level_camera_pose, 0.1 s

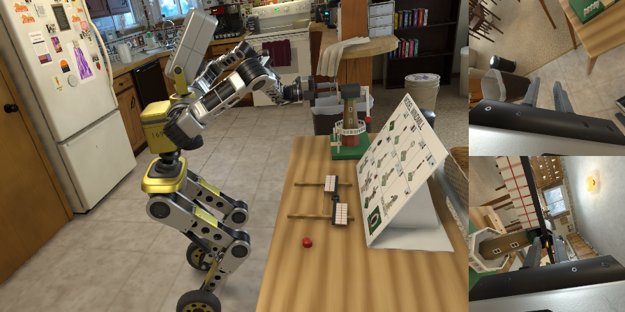R 322 375 1228, 98 -1 -21, -4 -99 -10, 23. L 137 389 1552, 65 76 0, -63 53 -56, 28. Base. Camera 624, -7 43 90, 99 16 0
R581594557598499479496401490023 L534597638565576500437553444028 B500500500

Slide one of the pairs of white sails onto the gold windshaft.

R581594557597499478496401490042
